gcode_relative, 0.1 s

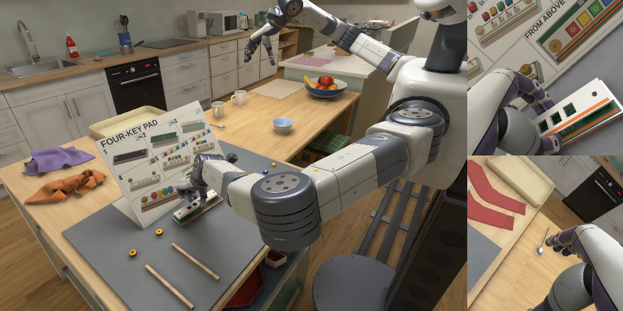R 615 -108 402, 0 0 -100, 100 0 0, 96, tips 15 -12 123, 21 106 124, 4 106 125, -13 107 122, -28 104 102. L 577 360 50, 0 0 -100, -98 21 0, 30, tips 15 -22 124, 24 -67 125, 7 -68 126, -10 -41 60, -22 -40 54. Base. Camera 99 828 633, 49 -70 -53, -83 -56 -3

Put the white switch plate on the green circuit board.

T2 G91 G1 X0.3 Y-0.4 Z-2.1 A0.0 B0.0 C0.0 S15.6
